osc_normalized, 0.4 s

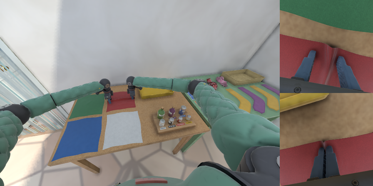R 812 -84 13, 0 0 -100, -100 5 0, 2. L 821 138 13, 0 0 -100, 100 -4 0, 42. Base. Head -12 42. Camera 146 -17 694, 72 -15 -68, -21 -98 0

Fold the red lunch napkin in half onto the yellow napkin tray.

[0.000, 0.000, 0.000, 0.000, 0.000, 0.000, 1.00, -0.005, 0.000, 0.000, 0.000, 0.000, 0.000, 0.35, 0.000, 0.000, 0.000, 0.000, 0.000]
